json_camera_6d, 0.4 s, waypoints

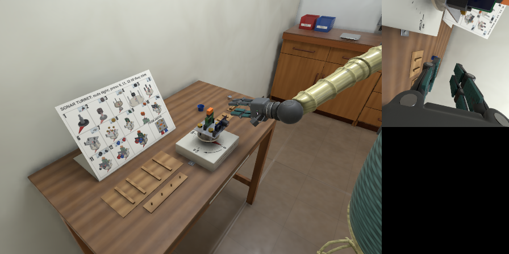R 195 -86 956, -69 -14 71, -26 -86 -43, 34. Base. Camera 648, 0 -81 -59
{"arm": {"position": [0.195, -0.086, 0.956], "rotation": [-0.670, 0.485, -0.562, -0.265, -0.863, -0.430], "gripper": 0.034}, "base": [0.000, 0.000, 0.000]}

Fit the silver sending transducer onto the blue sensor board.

{"arm": {"position": [0.203, -0.139, 1.064], "rotation": [-0.754, 0.471, -0.457, -0.494, -0.866, -0.078], "gripper": 0.034}, "base": [0.000, 0.000, -0.001]}
